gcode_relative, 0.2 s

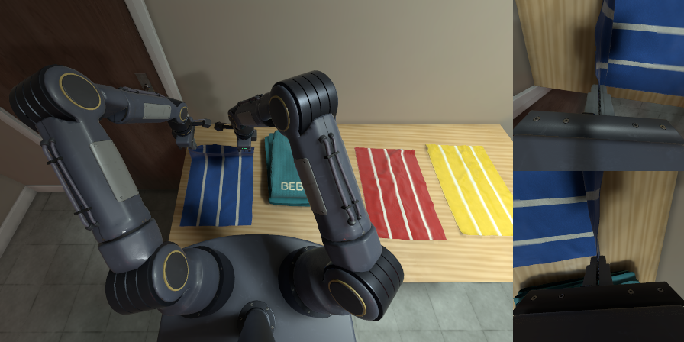R 543 44 903, 18 1 -98, 98 0 18, 2. L 548 255 905, 14 0 -99, -99 0 -14, 2. Base. Head 0 60. Camera 40 1 1591, 49 0 -87, 0 -100 0

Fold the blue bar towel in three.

T1 G91 G1 X-2.5 Y-0.1 Z0.7 A0.0 B-0.2 C0.0 S0.0
T2 G91 G1 X-2.8 Y0.0 Z0.9 A0.0 B-0.5 C0.0 S0.0
